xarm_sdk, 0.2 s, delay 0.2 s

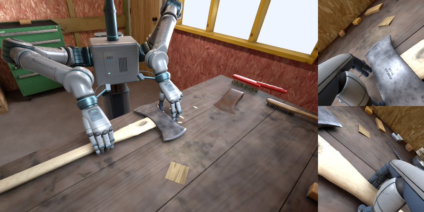R 629 -140 985, 0 0 -100, 96 29 0, 43, tips 15 15 122, 21 73 123, 4 73 123, -13 74 119, -28 86 105. L 556 126 996, -2 0 -100, -95 -32 2, 67, tips 15 -10 124, 23 -93 122, 6 -92 124, -9 -30 75, -17 -31 66. Camera 1084 -144 1437, -76 33 -57, 37 93 4
right.set_servo_cartesian([628.7, -140.0, 985.0, -179.8, 0.0, 107.0])
right.set_gripper_position(395)
right.move_thumb(14.8, 14.8, 122.4)
right.move_index(21.2, 73.2, 123.4)
right.move_middle(3.9, 73.0, 123.1)
right.move_ring(-12.5, 73.5, 119.5)
right.move_little(-27.8, 86.1, 105.2)
left.set_servo_cartesian([556.4, 125.7, 995.7, 179.0, 0.1, -71.4])
left.set_gripper_position(615)
left.move_thumb(15.2, -10.1, 124.0)
left.move_index(22.9, -93.3, 121.9)
left.move_middle(6.2, -91.7, 123.8)
left.move_ring(-8.8, -30.5, 75.1)
left.move_little(-17.3, -31.0, 66.2)

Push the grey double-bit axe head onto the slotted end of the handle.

right.set_servo_cartesian([629.2, -140.4, 984.0, -180.0, 0.0, 107.0])
right.set_gripper_position(225)
right.move_thumb(14.8, 18.8, 121.5)
right.move_index(21.2, 67.5, 122.4)
right.move_middle(3.9, 68.9, 122.3)
right.move_ring(-12.5, 63.4, 119.5)
right.move_little(-27.7, 88.3, 105.0)
left.set_servo_cartesian([556.7, 125.2, 995.5, 179.0, 0.1, -71.5])
left.set_gripper_position(735)
left.move_thumb(15.2, -0.2, 123.0)
left.move_index(23.7, -96.9, 121.1)
left.move_middle(6.2, -97.5, 123.8)
left.move_ring(-8.7, -28.9, 68.9)
left.move_little(-15.7, -31.2, 59.4)
